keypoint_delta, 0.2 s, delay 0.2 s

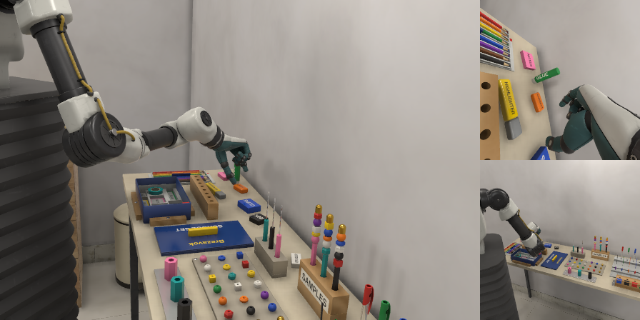R 21 420 1235, 45 89 -3, 42 -19 89, 42, tips 15 8 124, 15 86 126, 6 43 74, -10 40 66, -21 39 59. Base. Camera 494, 2 29 96, 100 -5 0

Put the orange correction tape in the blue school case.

R506513509529492536462506540t500500500i500500500m500500500r500500500l500500500 B500500500
